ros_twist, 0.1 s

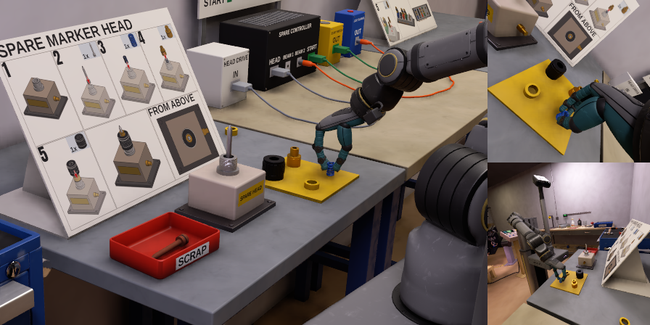R 418 -245 29, 0 0 -100, 99 12 0, 8, tips 13 28 104, 20 47 106, 5 49 105. Base. Camera -309 904 536, 59 -73 -36, -77 -64 5

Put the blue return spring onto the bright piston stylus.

twist: {linear: {x: -0.003, y: 0.000, z: 0.032}, angular: {x: 0.00, y: 0.00, z: 0.00}}
gripper: {position: 0.000}
thumb: {thumb_x: 0.000, thumb_y: 0.000, thumb_z: 0.000}
index: {index_x: 0.000, index_y: 0.000, index_z: 0.000}
middle: {middle_x: 0.000, middle_y: 0.000, middle_z: 0.000}
cmd_vel: {linear: {x: 0.000, y: 0.000}, angular: {z: 0.00}}
